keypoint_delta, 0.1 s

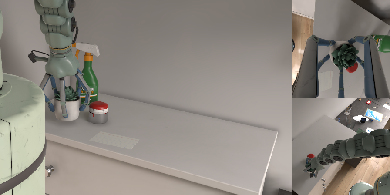R -219 370 1076, 1 92 39, 90 -18 40, 78, tips 0 -42 191, 43 -14 191, 29 39 191, -27 37 191, -41 -13 191. Camera 431, 2 29 96, 100 -8 0

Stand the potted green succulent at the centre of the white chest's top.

R501466501514497505487502494t500520495i471510493m483476494r518475493l527508493
